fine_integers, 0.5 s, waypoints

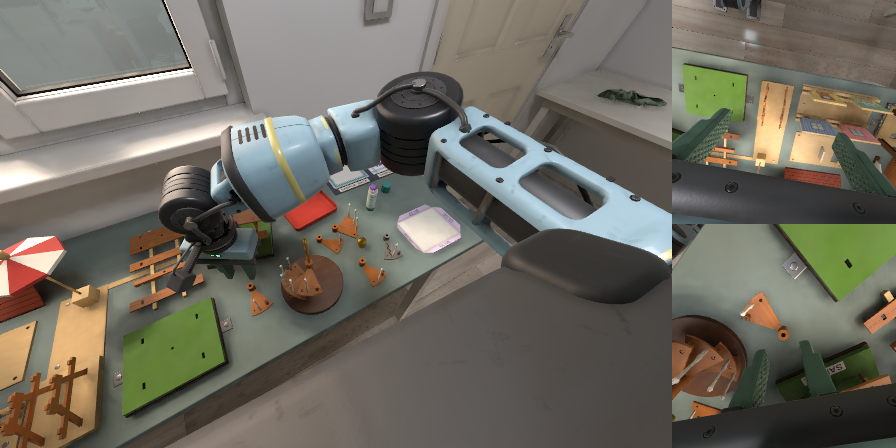R 469 46 84, 0 0 -100, 46 89 1, 34. L 324 389 291, 0 0 -100, 0 100 0, 110. Base. Head -26 51. Camera 184 -33 521, 56 -27 -78, -43 -90 0
46869,4560,8385,7380,30513,75,3401,32379,38890,29055,-21,31374,-6,11000,0,0,0,-4469,8963

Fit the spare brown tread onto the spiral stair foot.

46982,4463,1947,7745,30429,76,2701,32363,38882,29034,-21,31373,-4,11000,-7,-8,0,-4464,8963
